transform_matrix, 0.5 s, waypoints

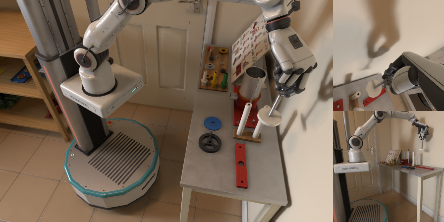R 815 152 1099, 1 1 -100, 91 -43 0, 0, tips 21 52 176, 34 73 178, 8 75 177, -14 61 80, -31 59 73. Base. Camera 840 -543 1594, -40 57 -71, 82 57 -1
matrix: 0.425 0.905 0.007 0.815 0.905 -0.425 0.005 0.152 0.008 0.004 -1.000 1.099; gripper: 0.000; thumb: 0.021 0.052 0.176; index: 0.034 0.073 0.178; middle: 0.008 0.075 0.177; ring: -0.014 0.061 0.080; little: -0.031 0.059 0.073
base: 0.000 0.000 0.000

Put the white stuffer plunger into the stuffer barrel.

matrix: 0.349 0.937 0.016 0.733 0.937 -0.349 0.005 0.210 0.011 0.013 -1.000 1.163; thumb: 0.024 0.065 0.172; index: 0.032 0.065 0.175; middle: 0.008 0.070 0.175; little: -0.030 0.059 0.073
